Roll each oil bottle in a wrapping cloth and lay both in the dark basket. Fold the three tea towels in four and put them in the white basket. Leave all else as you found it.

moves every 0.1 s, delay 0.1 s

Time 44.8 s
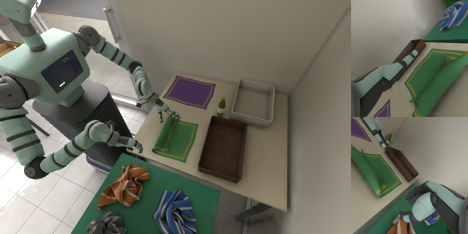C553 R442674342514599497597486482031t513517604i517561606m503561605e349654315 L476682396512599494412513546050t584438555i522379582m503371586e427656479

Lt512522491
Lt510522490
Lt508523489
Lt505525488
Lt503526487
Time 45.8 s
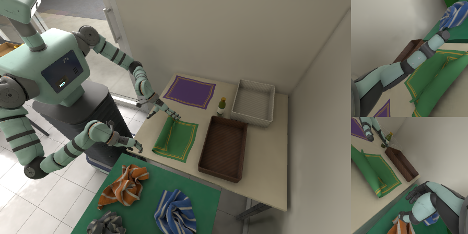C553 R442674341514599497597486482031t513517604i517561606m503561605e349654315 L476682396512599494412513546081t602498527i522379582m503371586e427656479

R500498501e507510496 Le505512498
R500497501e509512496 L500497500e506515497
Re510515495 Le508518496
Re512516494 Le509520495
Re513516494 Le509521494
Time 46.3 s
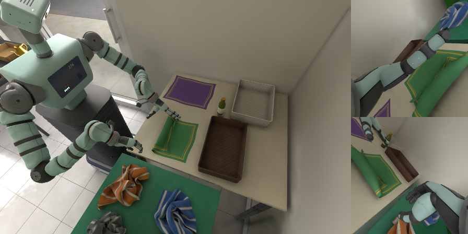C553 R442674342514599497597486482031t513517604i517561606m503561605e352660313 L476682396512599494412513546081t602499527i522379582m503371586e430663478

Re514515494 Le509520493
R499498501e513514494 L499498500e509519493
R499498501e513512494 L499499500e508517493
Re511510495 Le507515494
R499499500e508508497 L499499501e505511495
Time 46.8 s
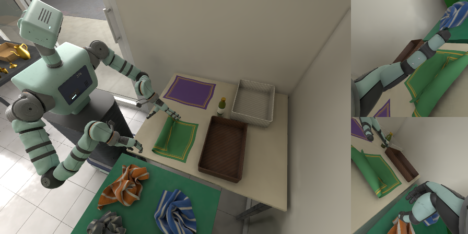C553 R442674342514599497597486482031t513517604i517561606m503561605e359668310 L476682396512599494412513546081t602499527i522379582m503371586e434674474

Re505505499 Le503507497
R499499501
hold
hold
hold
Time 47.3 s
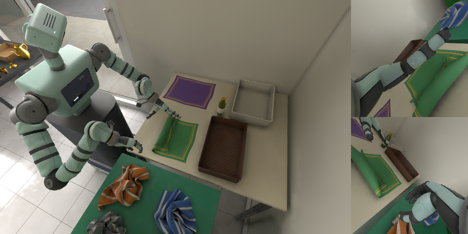C553 R442674341514599497597486482031t513517604i517561606m503561605e361670308 L476682396512599494412513546081t602499527i522379582m503371586e435678472

hold
L489513497496499496500
L479527494492497492500
L476530494491496491500
L477528495491497491500
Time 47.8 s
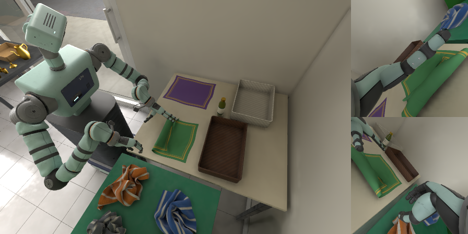C553 R442674341514599497597486482031t513517604i517561606m503561605e361670309 L471690394519597487412523542081t602499527i522379582m503371586e431682476

L480526495491497491500e482511514
L484524496492497491500
L488520498492497491500
L492516499492497492500
L496513500495498495500
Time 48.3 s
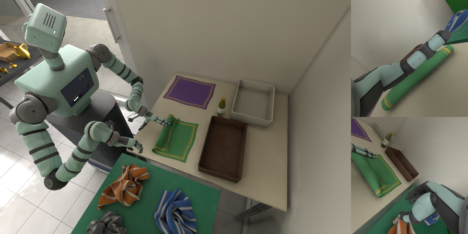C553 R442674341514599497597486482031t513517604i517561606m503561605e361670309 L462703391536589474416543531081t602499527i522379582m503371586e420689483

L498510500
L499509501
L500508501
L500506500
L500505501
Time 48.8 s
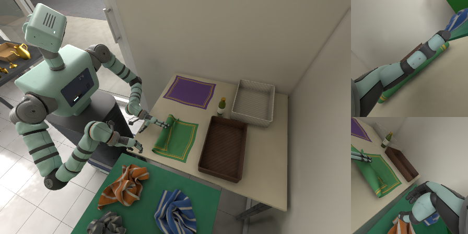C553 R442674341514599497597486482031t513517604i517561606m503561605e361670309 L462709391539588472417547529081t602499527i522379582m503371586e417690484

L499503501
L499501500
hold
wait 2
L499499501
L499500501
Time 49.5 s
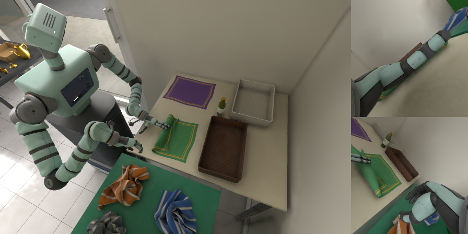C553 R442674341514599497597486482031t513517604i517561606m503561605e361670309 L462710391539588472417547529081t602499527i522379581m503371586e416690484

Le504498501
L500501501
hold
hold
hold
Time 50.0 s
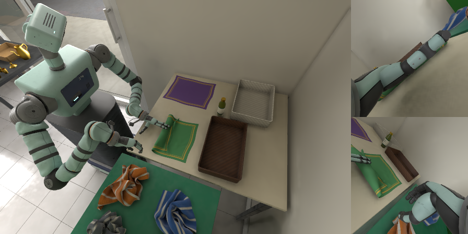C553 R442674341514599497597486482031t513517604i517561606m503561605e361670309 L462711391539587472417547529081t602499527i523378580m503371585e417690485

L503500499
L507500497
L509501497
L509501497
L509500496
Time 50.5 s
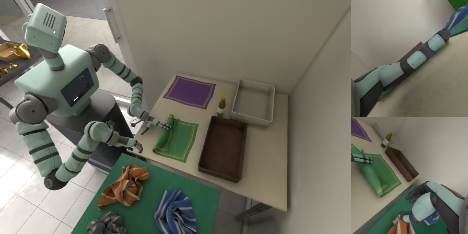C553 R442674341514599497597486482031t513517604i517561606m503561605e361670309 L465711390540587472417547529081t602499527i523378579m503371585e419689483

L509500496
L509501497
L509501497
L509501497
L508501496e509495495
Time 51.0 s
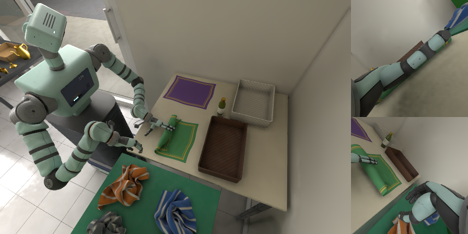C553 R442674341514599497597486482031t513517604i517561606m503561605e361670309 L470712387540587472417547529081t602499527i523378579m503371585e421688481

L508501496
L509501496
L509501497
L509502497
L509502496
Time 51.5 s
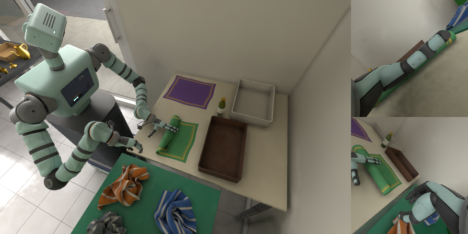C553 R442674341514599497597486482031t513517604i517561606m503561605e361670309 L475712385540587472417547529081t602499527i523378579m503371585e425686479

L508502497
L505502498
hold
hold
hold
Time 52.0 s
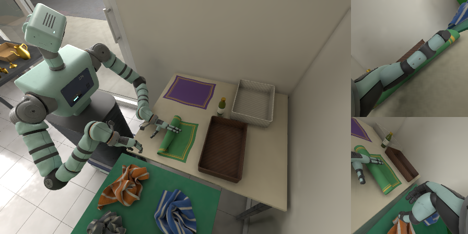C553 R442674342514599497597486482031t513517604i517561606m503561605e361670309 L478712384540587472417547529081t602499527i523378579m503371585e426685477

L503502499
L506503497
L508503497
L508503497
L508503497
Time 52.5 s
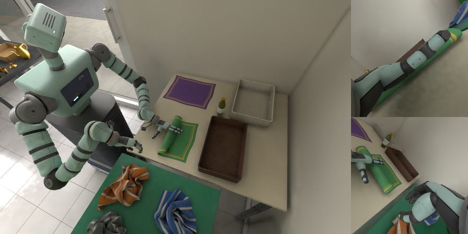C553 R442674342514599497597486482031t513517604i517561606m503561605e361670309 L481712383540587472417547529081t602499527i523378579m503371585e428684475

L508503497
L509503497
L509503497e507495495
L508504497e507494495
L508504497
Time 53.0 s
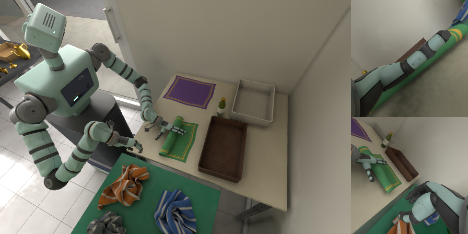C553 R442674342514599497597486482031t513517604i517561606m503561605e361670309 L486712381540587472417547529081t602499527i522378580m503371585e430682473

L508504497
L508504497
hold
hold
hold
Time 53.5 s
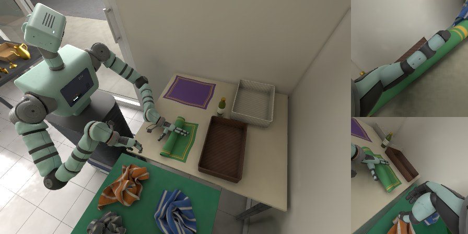C553 R442674342514599497597486482031t513517604i517561606m503561605e361670309 L489712379540588472417547529081t602499527i522379581m503371586e432680470

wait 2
L500500500
L499496501
L499493501499500500500
L497490502
L493490503
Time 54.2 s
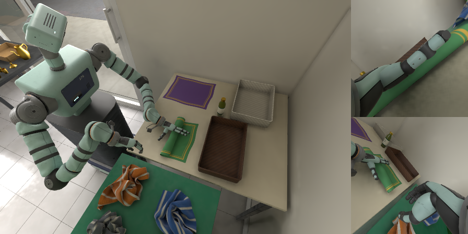C553 R442675341514599497597486482031t513517604i517561606m503561605e361670309 L489711379539588472416547529081t602499527i522379581m503371586e433680471

L490492505
L485494507
L480495508e493505510
L475495510e491507511
L474496511e489508511
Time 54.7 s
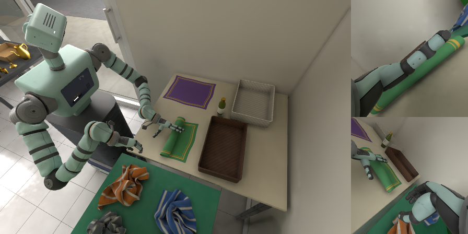C553 R442674341514599497597486482031t513517604i517561606m503561605e361670309 L482708383539587471417547529081t602499527i522379581m503371586e430682475

L484498507
hold
L499499500
hold
L499499501
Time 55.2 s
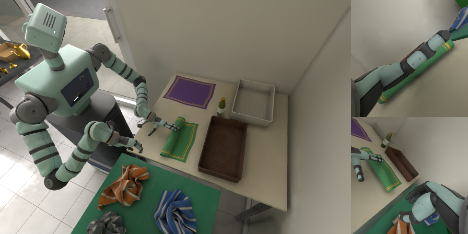C553 R442674341514599497597486482031t513517604i517561606m503561605e361670309 L476707385539587471416547529081t602499527i522379581m503371586e427685478

L499501501
L500504501
L500505500
L499504500
L499503500
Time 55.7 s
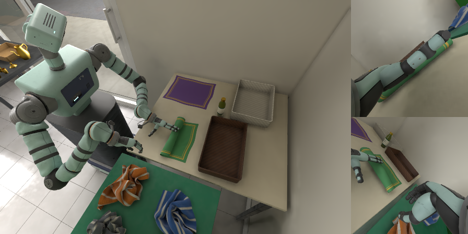C553 R442674341514599497597486482031t513517604i517561606m503561605e361670309 L476709385539587472416547529081t602499527i522379581m503371586e426685478

L499503501
L501502500
L503501499
L506501498
L509502496
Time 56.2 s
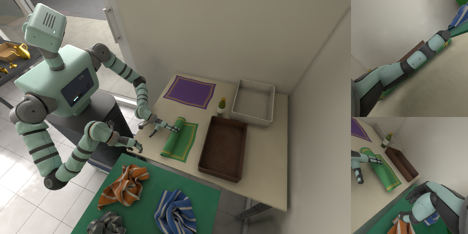C553 R442674342514599497597486482031t513517604i517561606m503561605e361670309 L477711384540587471417547529081t602499527i523378580m503370585e426685478

L512502495
L513501495m500501501
L515501494
L516501494e511491491
L516501494e512491491
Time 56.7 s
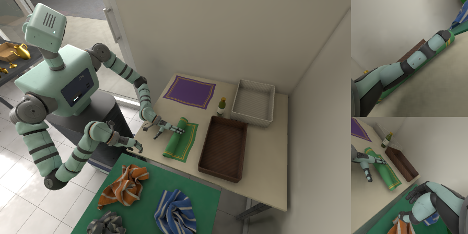C553 R442674342514599497597486482031t513517604i517561606m503561605e361670309 L484712381540587471417547529081t602499527i523377579m503371585e429683474

L515501494e510492490
L514501495
L514501495
L512501496
L511500496
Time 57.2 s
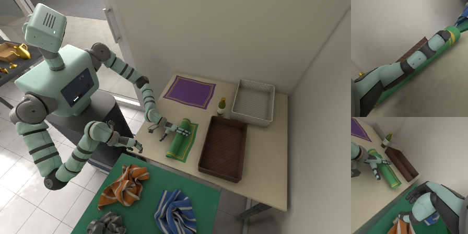C553 R442674341514599497597486482031t513517604i517561606m503561605e361670309 L493712378540587471417547529081t602499527i523378580m503371585e434679469

L510501496
L510501496
L510501496
L510501496
L510500496
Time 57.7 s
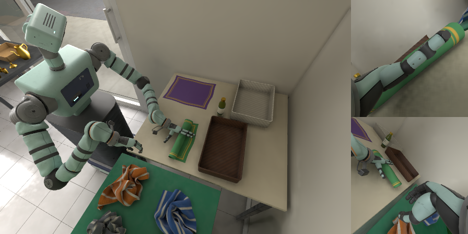C553 R442674342514599497597486482031t513517604i517561606m503561605e361670309 L498712375539587471417547529081t602499527i522378581m503371585e436676465

L509500497
L509501497
L508501497
L505501498
hold
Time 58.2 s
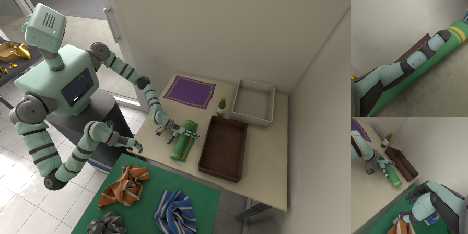C553 R442674342514599497597486482031t513517604i517561606m503561605e361670309 L503712373539587472417547529081t602499527i522379581m503371585e438674461

hold
hold
L499498501
L499494501
L498491501
L496491502e503496503
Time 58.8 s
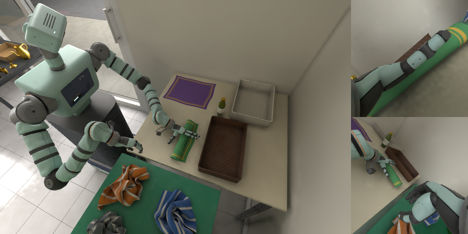C553 R442675341514599497597486482031t513517604i517561606m503561605e361670309 L504711373539588472416547529081t602499527i522379581m503371585e438674461

L493492503
L490493505
L485494507
L480495508
L476496510
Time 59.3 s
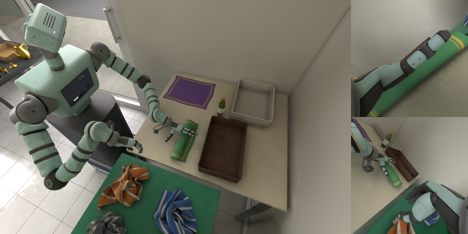C553 R442674341514599497597486482031t513517604i517561606m503561605e361670309 L499708375539587471416547529081t602499527i522379581m503371585e438675465

L475497511
L484498508
L494499503
hold
hold
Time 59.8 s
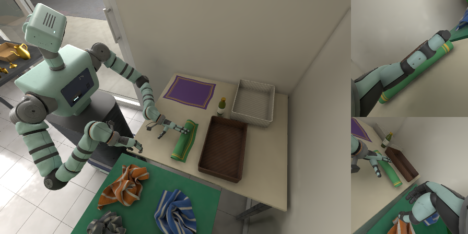C553 R442674342514599497597486482031t513517604i517561606m503561605e361670309 L490707379539587471417547529081t602499527i522379581m503371585e433679471

hold
hold
L497501501
L495504502e501500501
L495505502
L497504502
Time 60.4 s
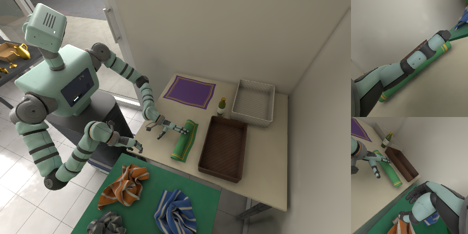C553 R442674341514599497597486482031t513517604i517561606m503561605e361670309 L489708379539587472417547529081t602499527i522379581m503371585e433679471

L498503501
L499502501
L501501500
L504501499
L508502497
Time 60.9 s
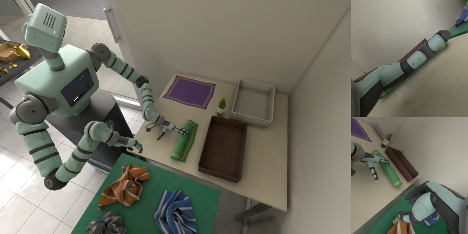C553 R442674341514599497597486482031t513517604i517561606m503561605e361670309 L489710379540587471417547529081t602499527i523378580m504371585e433680471

L511502496
L513501495
L515501494
L515501494
L515501494
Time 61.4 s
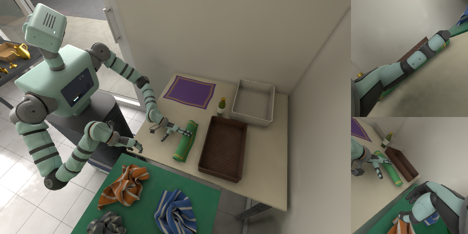C553 R442674341514599497597486482031t513517604i517561606m503561605e361670309 L495711377540587471417547529081t602499527i523377579m504370585e435678467

L514501495
L513500495
L512500496
L510501496e506491490
L509501496
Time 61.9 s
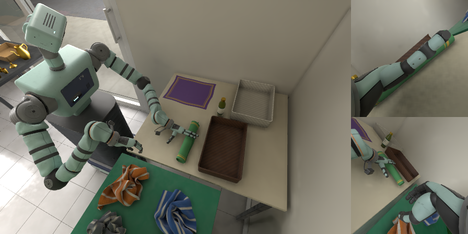C553 R442674341514599497597486482031t513517604i517561606m503561605e361670309 L503712374540587471417547529081t602499527i523377579m504371585e438674462

L509501497
L509501497
L508501497
L507501498
L507501498
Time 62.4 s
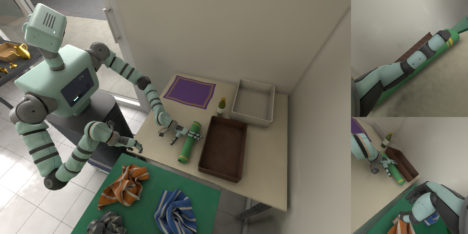C553 R442674341514599497597486482031t513517604i517561606m503561605e361670309 L508712371540587471417547529081t602499527i523378579m504371585e440671457

hold
L501501500
hold
hold
L499497501
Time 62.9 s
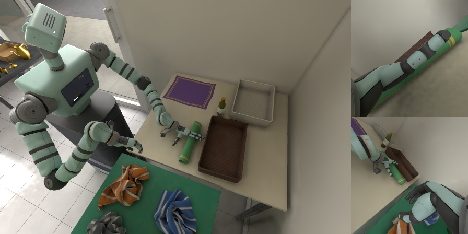C553 R442674341514599497597486482031t513517604i517561606m503561605e361670309 L510712370540587471417547529081t602499527i523378580m504371585e440670455

L498493501
L498489502
L496485502
L495483502502500501500
L496482502504500502500
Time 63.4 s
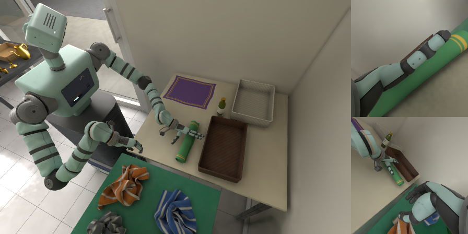C553 R442674341514599497597486482031t513517604i517561606m503561605e361670309 L509707371539588472416546529081t602499527i522379581m504371585e441670457

L496480501505501502500e508490501
L495479501505501501500e508490501
L494477502505500501500e506491500
L493475502505500502500
L492473501505500502500
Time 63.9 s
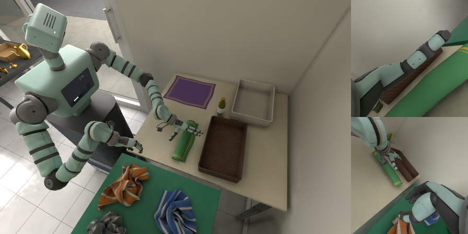C553 R442674341514599497597486482031t513517604i517561606m503561605e361670309 L506697372536591480415541534081t602499527i522379581m504371585e444666459

L493474501505500502500
L495483501
L498493501
hold
hold
hold
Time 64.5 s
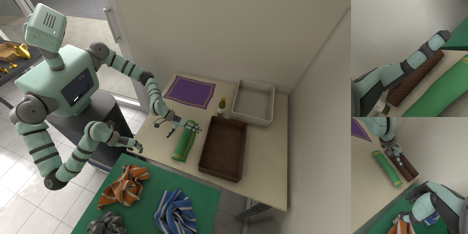C553 R442674341514599497597486482031t513517604i517561606m503561605e361670309 L504688372534593485414537536081t602499527i522379581m504371585e446663458

hold
Lt500502503i500502501
Lt492509526i499508508m500505505
Lt474516549i497518516m500517514
Lt450516559i496525519m500529517
Lt428505551i497520513m500531514
Lt438497530i498515508
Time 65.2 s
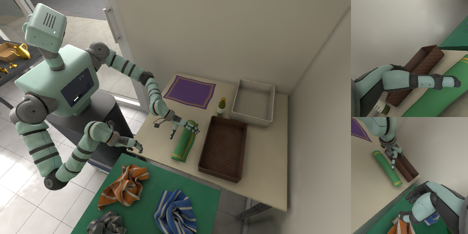C553 R442674341514599497597486482031t513517604i517561606m503561605e361670309 L504689372534593485414537536081t569516583i519400599m504393601e446663458

Lm500512502
hold
Lt491498501
L499501501501500501500t494494501i500506501m500506500
L497507502502500503500t496489501i500511501m500511500
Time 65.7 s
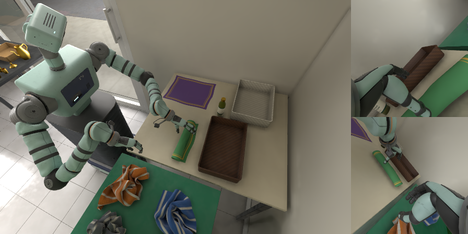C553 R442674341514599497597486482031t513517604i517561606m503561605e361670309 L504689372534593485414537536081t516511603i518411604m504410605e446663458

L496510502502500505500t498488501i500507501m500511500
L496511502502500506500i500506500m500506500
L497509502502500505500t500500501i500504500
L497509502502500505500t500489501i500512500m500505500
L498508501502500504500t500504498i500501500m500501500
